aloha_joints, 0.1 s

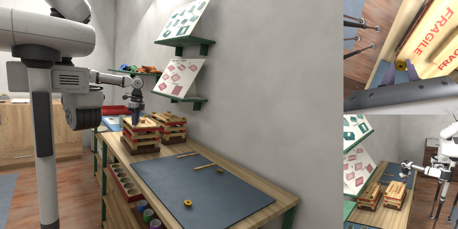R joints -102 109 81 125 69 86 -154, 546 226 194, 0 0 -100, 76 66 0, 29. Torso joints 645. Base. Camera 116 -753 490, 55 80 -21, 83 -55 9
[-1.787, 1.907, 1.414, 2.176, 1.206, 1.503, -2.688, 0.26, 0.645, 0.000, 0.000, 0.000]

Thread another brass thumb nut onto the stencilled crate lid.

[-1.786, 1.900, 1.427, 2.181, 1.219, 1.495, -2.683, 0.17, 0.645, 0.000, 0.000, 0.000]
